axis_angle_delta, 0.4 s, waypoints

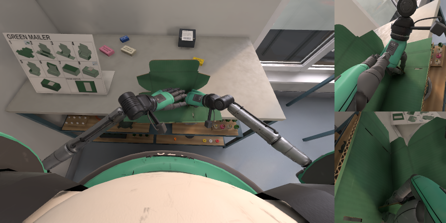R 443 -101 798, 38 4 -92, 31 93 17, 0, tips 15 37 123, 21 47 125, 5 49 123, -12 50 121, -28 53 109. L 339 10 903, 12 -9 -99, -70 70 -15, 30, tips 56 -104 74, 27 -143 96, 4 -154 102, -18 -145 97, -40 -120 88. Base. Head 2 60. Camera 75 3 1386, 47 2 -88, 4 -100 0

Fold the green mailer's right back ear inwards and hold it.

right position: 0.2 -0.3 -2.0; rotation: -0.10 0.99 -0.10 1.2; thumb: 0.6 3.9 -2.2; index: -0.3 -2.5 -1.4; middle: 0.0 -0.9 -0.4; ring: 0.1 -0.6 -0.2; little: 0.0 -0.1 0.0
left position: 3.1 -6.1 0.4; rotation: -0.55 -0.58 0.60 17.2; gripper: 3.0; thumb: 0.0 0.0 0.0; middle: 0.0 0.0 0.0; little: -0.1 -0.2 -0.3
base: 0.0 0.0 0.0
head: 0.0 -0.1
